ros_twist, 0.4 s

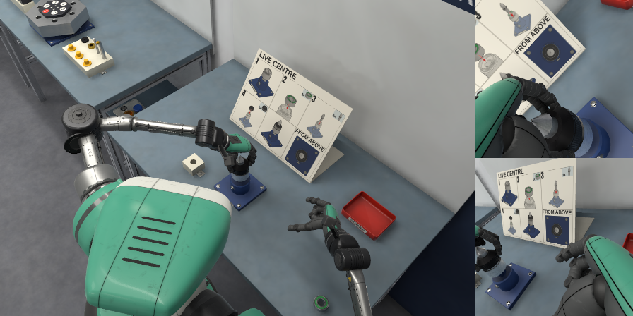R 453 -31 201, -21 79 -57, 97 25 -1, 62, tips 15 -6 124, 15 99 125, 6 44 75, -10 40 66, -21 39 59. L 478 243 136, -1 1 -100, -97 22 1, 50, tips 17 -14 124, 24 -79 125, 7 -79 125, -10 -42 56, -22 -42 51. Base. Camera -60 -335 1170, 42 46 -78, 74 -68 0

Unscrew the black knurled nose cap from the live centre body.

right_twist: {linear: {x: 0.000, y: 0.000, z: 0.000}, angular: {x: 0.00, y: 0.00, z: 0.00}}
right_gripper: {position: 0.063}
right_thumb: {thumb_x: 0.000, thumb_y: 0.000, thumb_z: 0.000}
right_index: {index_x: 0.000, index_y: 0.000, index_z: 0.000}
right_middle: {middle_x: 0.000, middle_y: 0.000, middle_z: 0.000}
right_ring: {ring_x: 0.000, ring_y: 0.000, ring_z: 0.000}
right_little: {little_x: 0.000, little_y: 0.000, little_z: 0.000}
left_twist: {linear: {x: 0.000, y: -0.002, z: 0.004}, angular: {x: -0.01, y: -0.03, z: 2.02}}
left_gripper: {position: 0.035}
left_thumb: {thumb_x: -0.003, thumb_y: 0.008, thumb_z: 0.002}
left_index: {index_x: 0.001, index_y: -0.004, index_z: 0.003}
left_middle: {middle_x: -0.001, middle_y: -0.006, middle_z: 0.001}
left_ring: {ring_x: 0.000, ring_y: -0.003, ring_z: -0.003}
left_little: {little_x: 0.000, little_y: 0.000, little_z: 0.000}
cmd_vel: {linear: {x: 0.000, y: 0.000}, angular: {z: 0.000}}
